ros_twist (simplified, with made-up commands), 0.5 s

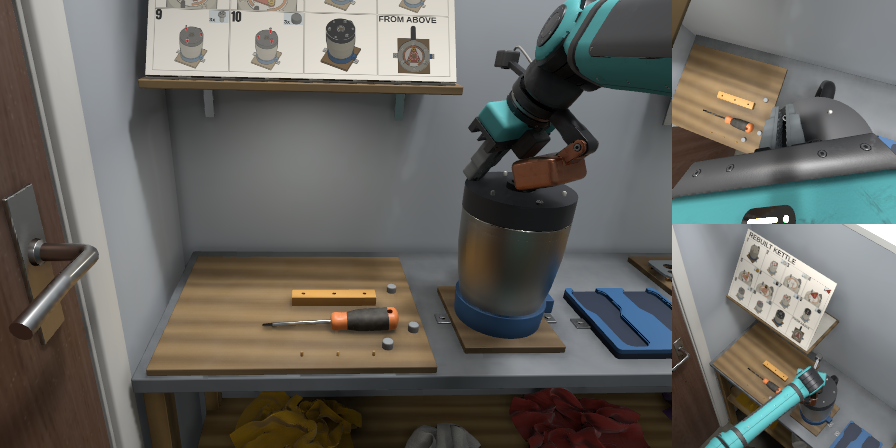R 488 148 242, 40 41 -82, 73 -69 2, 7. Base. Camera -226 185 451, 89 22 -41, 25 -97 3

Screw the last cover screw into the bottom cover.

twist: {linear: {x: 0.002, y: 0.000, z: -0.001}, angular: {x: 0.01, y: 0.00, z: -0.31}}
gripper: {position: 0.000}
cmd_vel: {linear: {x: 0.000, y: 0.000}, angular: {z: 0.000}}
